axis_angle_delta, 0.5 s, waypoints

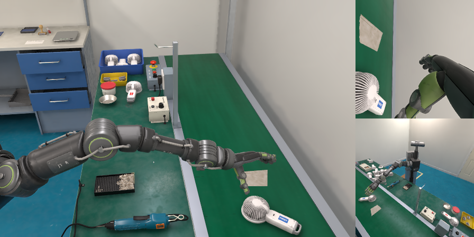R 464 -740 149, -6 -70 -71, 92 -32 25, 83, tips 16 -18 107, 25 116 100, 7 117 105, -12 117 100, -32 110 81. Camera -324 -798 856, 77 33 -55, 40 -92 0

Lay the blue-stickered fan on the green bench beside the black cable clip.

position: -2.3 0.4 -2.3; rotation: 0.21 0.95 0.22 9.3; thumb: 0.0 0.1 0.0; index: 0.0 0.0 0.1; middle: 0.0 0.0 0.0; ring: 0.0 -0.1 0.0; little: 0.0 0.0 0.0
